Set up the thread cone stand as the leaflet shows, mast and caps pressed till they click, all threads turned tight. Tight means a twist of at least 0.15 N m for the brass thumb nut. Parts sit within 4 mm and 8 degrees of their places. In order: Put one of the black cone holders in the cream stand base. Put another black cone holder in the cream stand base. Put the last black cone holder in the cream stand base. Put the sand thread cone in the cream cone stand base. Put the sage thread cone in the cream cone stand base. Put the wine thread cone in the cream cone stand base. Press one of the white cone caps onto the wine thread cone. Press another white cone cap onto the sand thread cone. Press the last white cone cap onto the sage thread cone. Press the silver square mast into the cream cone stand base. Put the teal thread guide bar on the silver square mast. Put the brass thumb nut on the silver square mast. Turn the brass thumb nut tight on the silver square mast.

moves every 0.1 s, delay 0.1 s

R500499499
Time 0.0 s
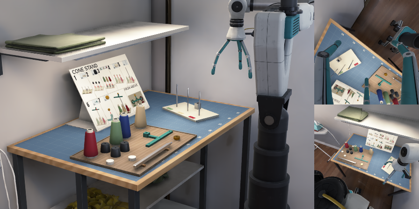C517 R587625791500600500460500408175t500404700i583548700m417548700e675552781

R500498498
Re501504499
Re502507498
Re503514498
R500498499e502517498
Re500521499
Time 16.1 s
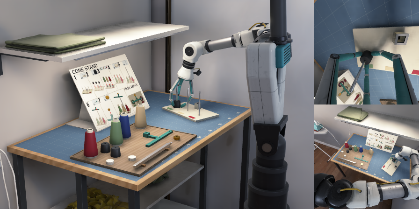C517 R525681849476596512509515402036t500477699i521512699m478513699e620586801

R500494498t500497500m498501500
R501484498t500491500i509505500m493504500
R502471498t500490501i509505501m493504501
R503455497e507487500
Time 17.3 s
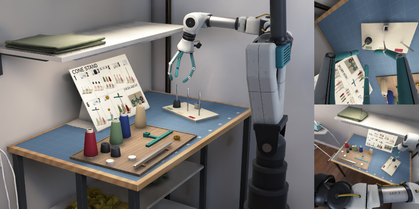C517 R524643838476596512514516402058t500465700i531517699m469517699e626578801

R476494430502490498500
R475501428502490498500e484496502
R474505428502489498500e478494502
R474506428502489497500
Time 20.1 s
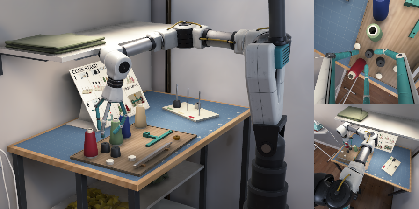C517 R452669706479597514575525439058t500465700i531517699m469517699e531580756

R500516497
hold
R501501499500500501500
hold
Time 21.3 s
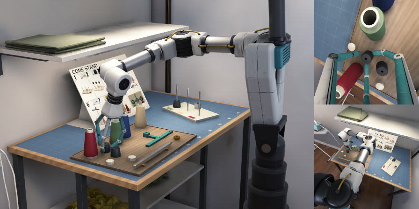C517 R451681706478597514575526440043t500473700i524514699m475514699e530587754

Rt500505500i496498500m504498500
Rt500505500i496498500m504498500
Rt500501500i500501500m500500501
Rt500507498i492495498m508495498
Rt500514495i483490494m517490494
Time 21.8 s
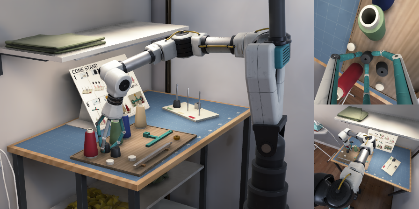C517 R451682706478597514575526440035t500478700i521513699m479513700e530587754

R501497499t500519493i477486491m523486490
R501487499t500517494m523487491
R501474499
R501455500i477487492
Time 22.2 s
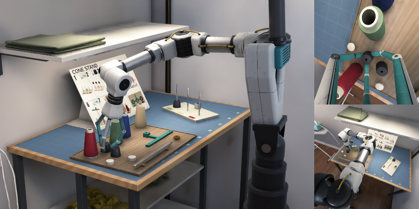C517 R451679706478597514575526440032t500481698i521511699m480512699e530586755

R503440503
R508432511
R515432520500501499500e518463523
R525442533500502499500
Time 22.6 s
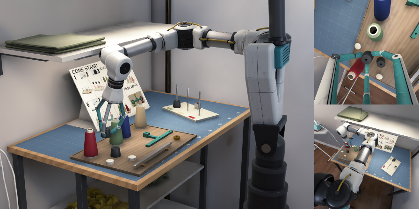C517 R452664707478596514575526440032t500481698i521512699m480512699e532579757

R533454544500503499500i476488492
R539469552500504499500
R543481558500504499500
R544489561500504499500
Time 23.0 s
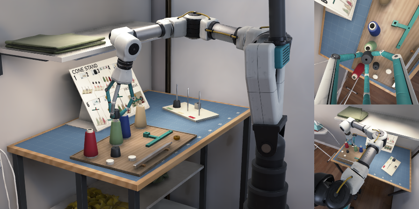C517 R462650721478597514574526437032t500481698i520512699m480512699e541570769

R545494562500504499500
R545496562500504499500e558501542
R546496562500504499500e560499538
R546496561500504499500
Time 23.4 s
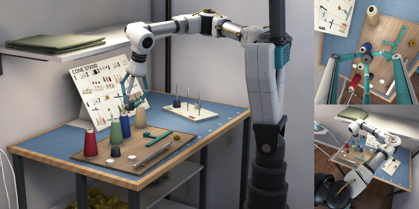C517 R475648741479597515571525434031t500481698i520512699m480512699e557569783

R546496561499504499500t500514496i476488491
R546497561499504499500
R545497562500504499500
R545496562500504499500
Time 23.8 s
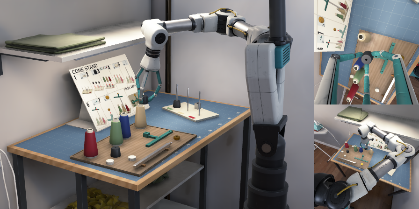C517 R490647763480597515568524431032t500481698i520512699m480512699e581570796

R545496562500504499500e565506516
R545496562500504499500e563506512
R546496562500504499500e563507509
R546496562500504499500e559506505
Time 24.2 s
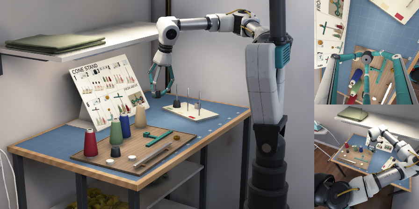C517 R503646782482597515565523428032t500481698i520512699m480512699e601572801

R546496562500504499500e559508503
R545495562500504499500i475489491m523488491
R545496562501504499500
R545496562501504499500
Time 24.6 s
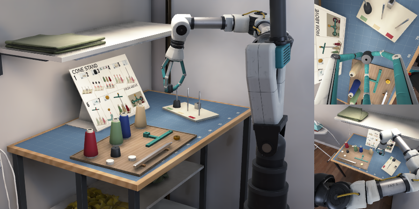C517 R517646802483597515562523425032t500481698i520512699m480512699e618574802

R545497562501504499500
R546498561500504499500
R544500559500504499500
R537505550
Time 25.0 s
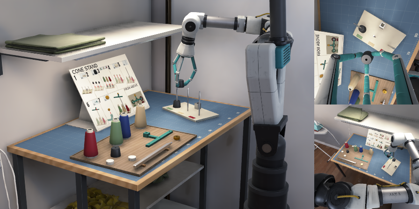C517 R530645822484598516560522423032t500481698i520512699m480512699e630577800

R528508538500502500500
R518508523
R509505511501501500500
R504501503
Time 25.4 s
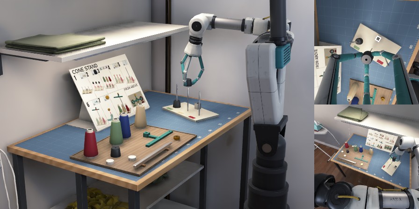C517 R537648832485598516558522422032t500481698i520512699m480512699e635579799

hold
Rt500513496m524489491
hold
hold
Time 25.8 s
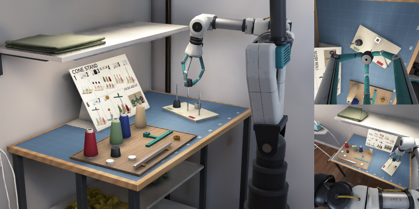C517 R537648832485597517558522422032t500481698i520512699m480513699e635579799

R500501498
R499504498
R499510498
R499516498
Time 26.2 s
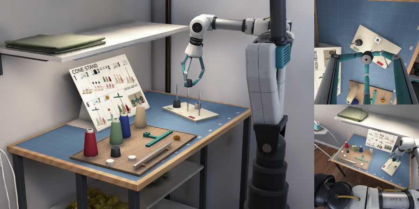C517 R537650832485597517558522422032t500481698i520512699m480513699e635579799

R500525499
R501534499
R501546499
R501555498500500501500e494505502
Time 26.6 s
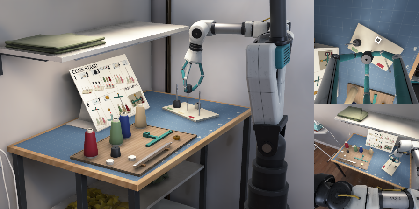C517 R537659832485597517558522422032t500481698i520512699m480513699e635580799

R500556498
R500550498
R501540499
R501530498
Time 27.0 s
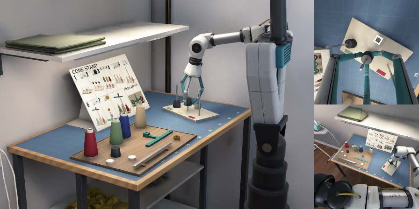C517 R537676832485597516558522421032t500481698i520512699m480513699e632582800

R501518499
hold
hold
hold
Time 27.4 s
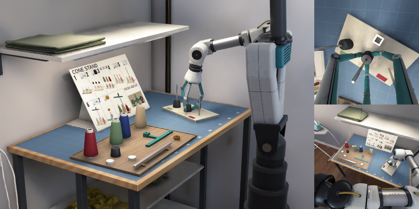C517 R537680832484597516558523422032t500481698i520512699m480513699e632583800

R500499498
Rt500512497i474490490m524488491
Rt500509498i480492494m518491494
Rt500503499i493497498m506497498
Rt500500499i501500500m500501500
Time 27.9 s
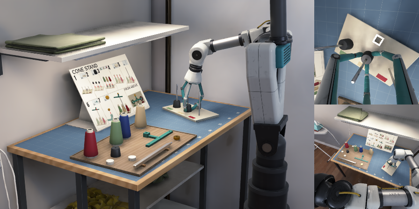C517 R537680832484597516558523422032t500480699i521512699m480513699e632583800

Rt500499500i501501500m499501500
Rt500499500i501501500m499501500
R501497499t500498500i501501500m498501500
R501494499t500493500i504503500m495502500
